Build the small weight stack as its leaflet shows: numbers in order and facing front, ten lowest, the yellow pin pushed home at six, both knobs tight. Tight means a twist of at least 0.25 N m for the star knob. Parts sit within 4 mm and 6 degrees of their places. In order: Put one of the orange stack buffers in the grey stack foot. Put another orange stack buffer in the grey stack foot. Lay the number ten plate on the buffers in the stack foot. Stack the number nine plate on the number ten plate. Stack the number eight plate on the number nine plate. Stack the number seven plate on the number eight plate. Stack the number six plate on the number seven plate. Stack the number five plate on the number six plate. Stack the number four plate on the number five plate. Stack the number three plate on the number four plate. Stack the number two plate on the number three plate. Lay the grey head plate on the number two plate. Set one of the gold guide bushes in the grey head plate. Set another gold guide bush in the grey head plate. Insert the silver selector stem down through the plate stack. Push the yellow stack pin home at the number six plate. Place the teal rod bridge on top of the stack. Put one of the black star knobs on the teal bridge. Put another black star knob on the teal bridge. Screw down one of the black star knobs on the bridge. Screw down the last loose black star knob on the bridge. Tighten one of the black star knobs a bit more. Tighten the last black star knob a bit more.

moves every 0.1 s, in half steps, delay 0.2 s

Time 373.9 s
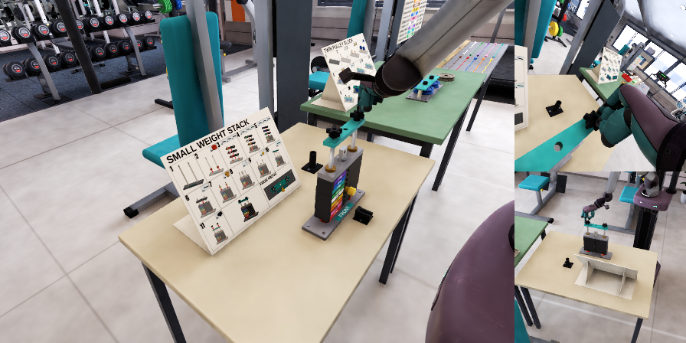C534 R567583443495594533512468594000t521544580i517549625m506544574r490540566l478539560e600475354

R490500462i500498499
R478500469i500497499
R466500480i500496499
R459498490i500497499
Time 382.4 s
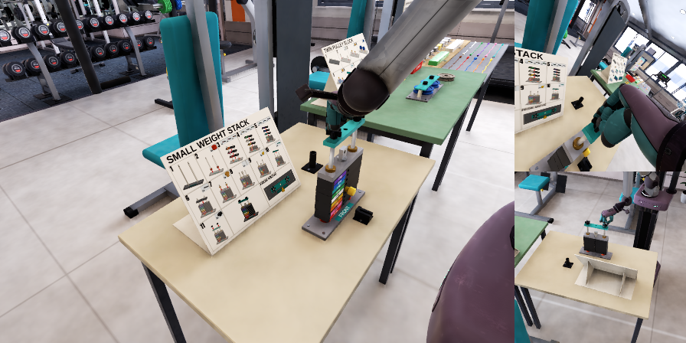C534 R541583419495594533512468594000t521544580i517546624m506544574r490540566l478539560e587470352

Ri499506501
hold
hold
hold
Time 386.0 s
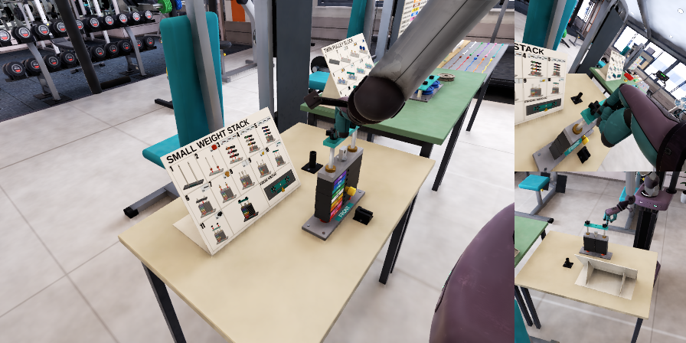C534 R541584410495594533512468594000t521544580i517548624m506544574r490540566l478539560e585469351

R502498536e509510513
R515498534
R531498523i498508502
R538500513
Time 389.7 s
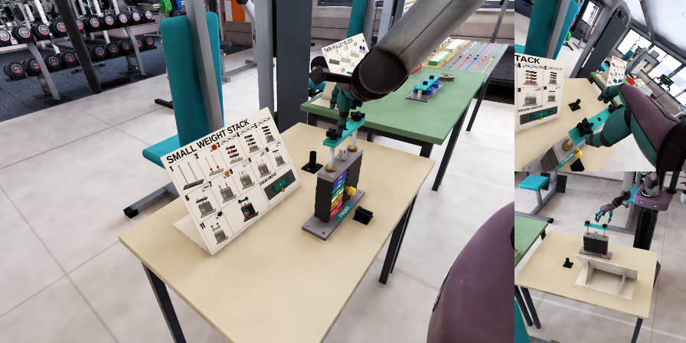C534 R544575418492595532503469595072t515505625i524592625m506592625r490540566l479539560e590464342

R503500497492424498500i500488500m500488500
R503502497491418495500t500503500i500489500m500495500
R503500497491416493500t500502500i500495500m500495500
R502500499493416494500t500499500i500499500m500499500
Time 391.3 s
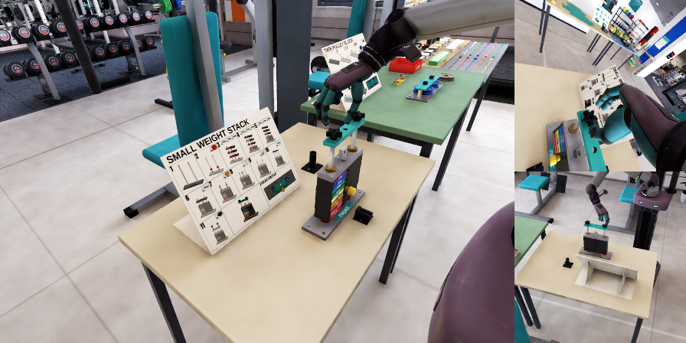C534 R543576417490599495405489471042t515519624i524575625m506575625r490540566l478539560e628507365

R494500492506418493500
R496500493508418494500
R496500491508418494500
R496500493508424494500
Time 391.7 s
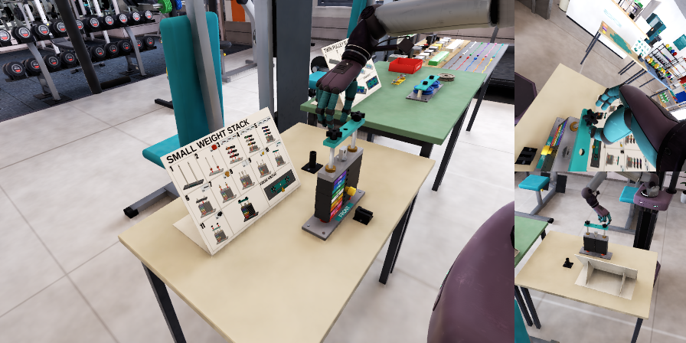C534 R543577416496600495429494429042t515519624i524575625m506575625r490540566l478539560e616511373

R496498493507434496500
R497498495507450498500e460508516
R499498496504466499500
hold
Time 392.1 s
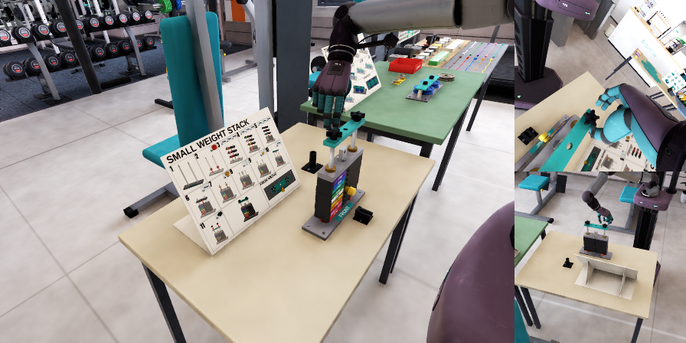C534 R542577416499600499463499407042t515519624i524575625m506575625r490540566l478539560e606512377

hold
hold
hold
hold
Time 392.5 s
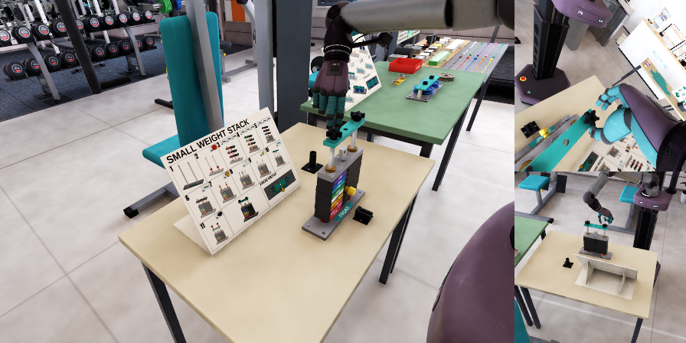C534 R542577415500600500470500405042t515519624i524575625m506575625r490540566l478539560e605513378

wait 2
R501508496500494500500
R501516496500488500500
R501526496500486500500
R499530496500490500500
R501526496501494498500
R501520498
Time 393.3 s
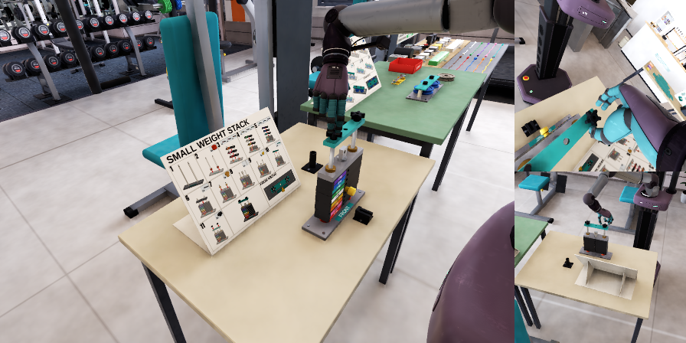C534 R542580415500600500476500403042t515519624i524575625m506575625r490540566l478539560e603515379

R501510498
Rt500505500i500495500m500496500
hold
Ri500495500m500496500
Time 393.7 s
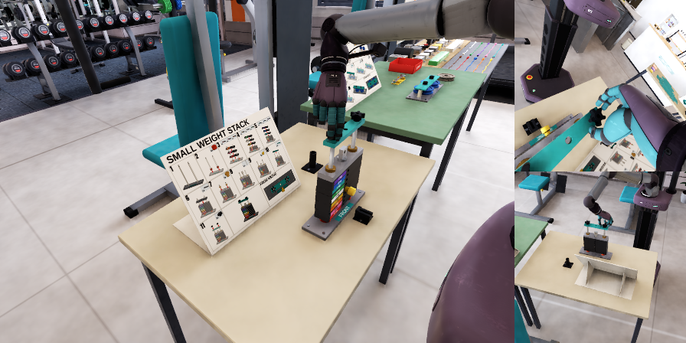C534 R542583415500600500478500403042t515519624i524575625m506575625r490540566l478539560e603516380

Rt500503500i500495500m500496500
Rt500503500i500495500m500496500
Ri500495500m500496500
Rt499503500i500494500m500496500
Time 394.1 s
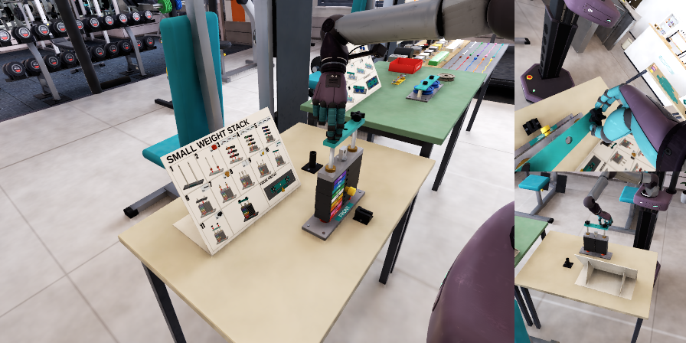C534 R542583415500600500477500403032t516523624i524570625m506570625r490540566l478539560e603516380

Rt499503500i500494500m500496500
Rt500504500i500493499m500495500
Rt500504500i499492499m500495500
Rt500499500i499493499m500494499
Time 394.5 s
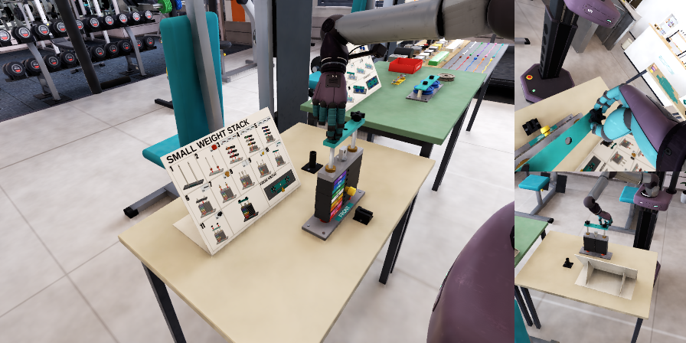C534 R542583415500600500478500403024t515527624i524565626m506567625r490540566l478539560e603516380

Ri499494500m500494500
Ri499493499m501494499
Ri499496499m501494499
Ri499498499m500493499
Rm500493499
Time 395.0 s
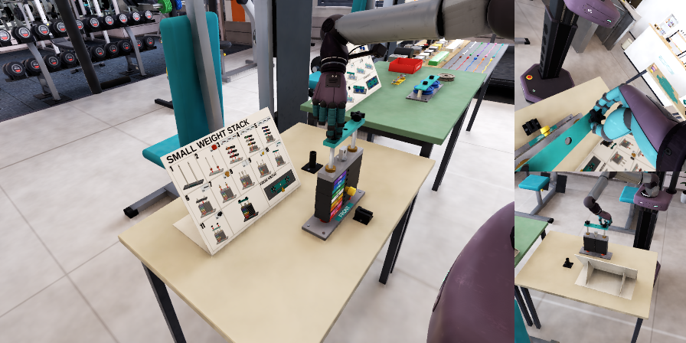C534 R542583415500600500477500403020t515526624i524560626m506562626r490540566l478539560e603516380

Rm500493499
Rt500502500i499496499m500497498
Rt501517496i498489497m499490495r500500498l501500499
Rt503531489i497482493m499483491r500500497l501500497
R502500501502502501500t505540481i495477489m499478487
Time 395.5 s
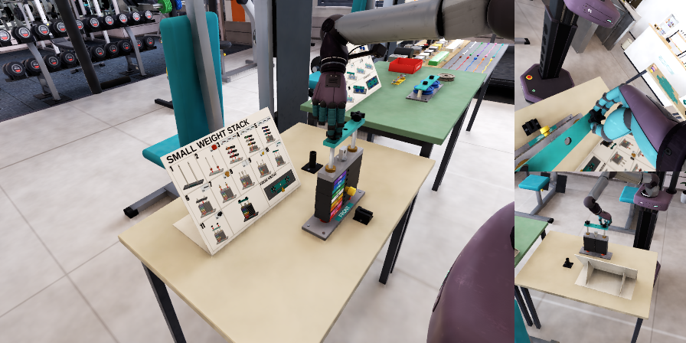C534 R542583415500600500478500403017t515528624i524560626m506559626r490540566l478539560e603516380

R502500501502512501500t505538482r500500497l501500497
R502498499500526500500t505538482i493477490m498477488r500500497l501500497
R502498501500544500500t505538481i492479490
R502498501500560500500t506539481r500500497l500500498
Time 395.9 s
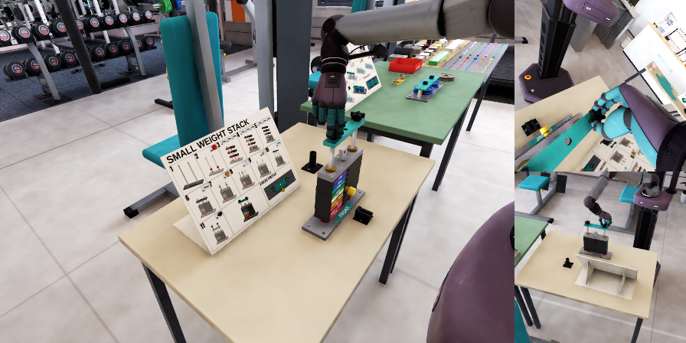C534 R542583415500600500472500404012t514530624i527556625m506558626r490540562l479539556e604516379

R502498501500570500500m497477487l500500498e562488474
R502498499502574501500t508538481r500501497l500500498
R502498501502576501500
R502498501502576501500i494478490l500501498
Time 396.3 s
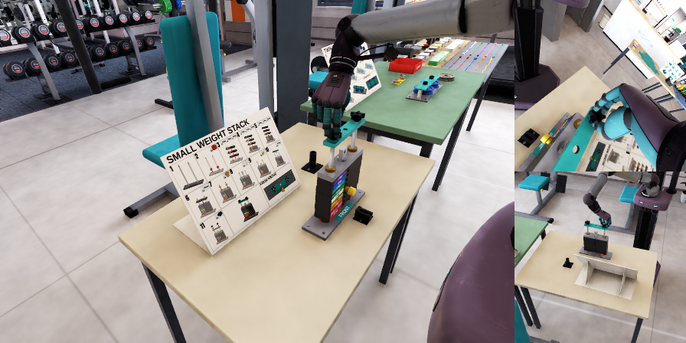C534 R542583415500600500439500421012t513531624i525557626m507559626r490540559l479539553e613513375

R502498501500576500500r499501499l500501499
R502498501500576500500
R502498501500578500500
R502498501502578501500t509538481i495477489r500501499l500501499
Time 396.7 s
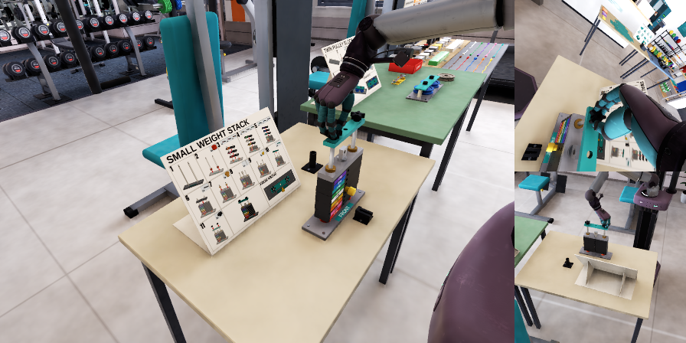C534 R542583415500600499411500453012t513531624i524557626m506559626r490541557l479540552e622508369

R502498501502578501500
R502498501502576501500
R502498501502576501500t512538481i494479490r500501499l500501500
R504498501502576501500
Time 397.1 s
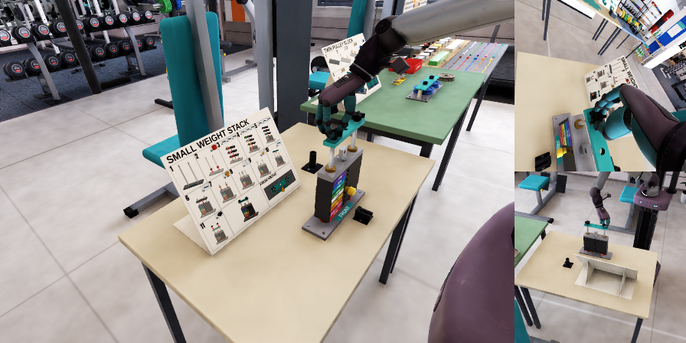C534 R542583415500600499400500495012t510531623i525555625m507560626r490542556l478541551e626499361

R504498501502566501500t516539481m498475486
R504498501500552500500
R506498502500534500500t519539480i493483491m497474485
hold
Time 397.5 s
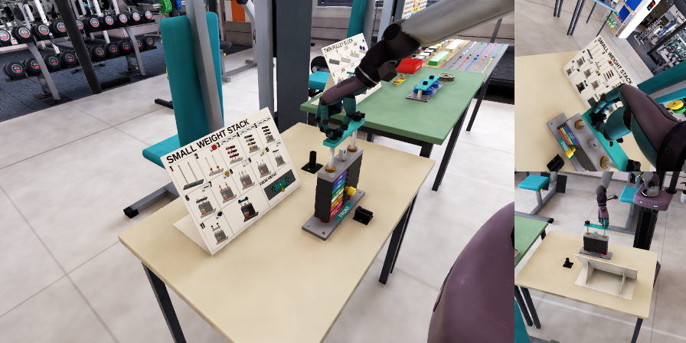C534 R541584415499600500405499532011t506531623i526552625m507560627r490543556l478542551e623488355

R506498502t521540480
hold
Rt522540479i493482490m497473484
hold
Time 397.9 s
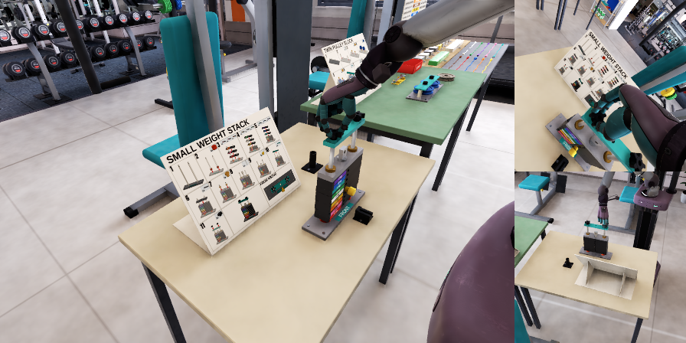C534 R541584415499600500408499538010t506531623i526553625m508560627r490543556l478542551e622486354

R506498502501486498500e514522508
R506498502501452498500
R506498502501440498500t513522493i496490496m499486494
R506498502500456500500t498500500i500499500m500500501
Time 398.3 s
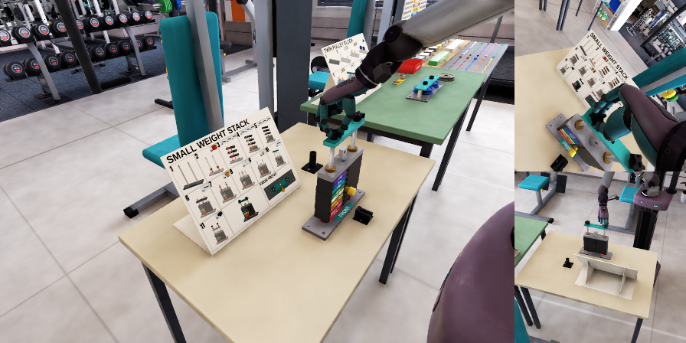C534 R541584415499600500406500533011t508531623i525553625m507560626r490543556l478542551e622486355

Rt495498499i500500499m500503500
Rt494497499i500501499m500505500
Rt497492499i502512500m500511499r500499502l500499501
Rt501486500i500517499m500517498r500497503l501498505
